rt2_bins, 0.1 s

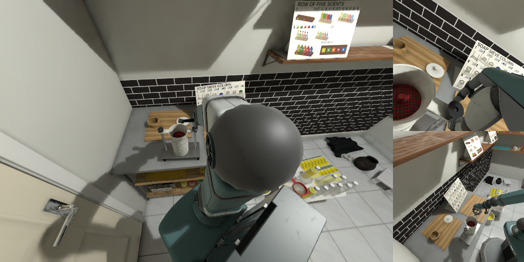R 389 -183 1062, 11 11 -99, 72 -69 0, 13, tips 7 27 124, 17 66 125, 6 45 63. Base. Head -39 49. Camera 0 123 1598, 51 -42 -75, -63 -77 0

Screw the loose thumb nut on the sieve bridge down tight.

0 128 128 128 128 128 128 255 129 129 128 128 128 128 128 128 128 128 128 128 128 128
